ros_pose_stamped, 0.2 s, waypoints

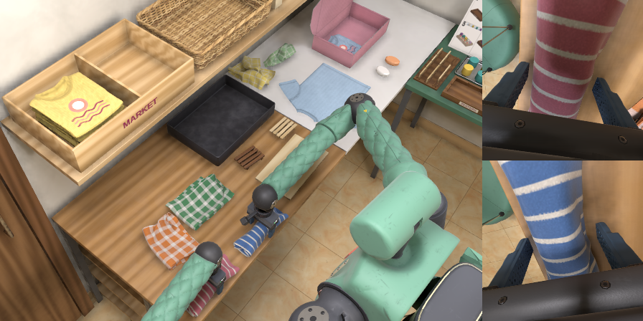R 518 -81 827, 0 0 -100, 100 6 0, 80. L 501 208 828, 0 0 -100, 100 5 0, 80. Base. Camera -25 700 2474, 39 -46 -80, -73 -68 4
right_pose: {position: {x: 0.5180, y: -0.0808, z: 0.8266}, orientation: {x: 0.687, y: 0.726, z: -0.003, w: 0.000}}
right_gripper: {position: 0.0796}
left_pose: {position: {x: 0.5012, y: 0.2078, z: 0.8278}, orientation: {x: -0.688, y: -0.725, z: 0.001, w: 0.000}}
left_gripper: {position: 0.0802}
base: {forward: 0.0000, left: 0.0000, turn_left: 0.000}

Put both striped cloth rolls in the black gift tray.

right_pose: {position: {x: 0.5177, y: -0.0802, z: 0.8207}, orientation: {x: 0.690, y: 0.723, z: 0.002, w: 0.001}}
left_pose: {position: {x: 0.5012, y: 0.2079, z: 0.8209}, orientation: {x: -0.688, y: -0.726, z: 0.001, w: 0.000}}
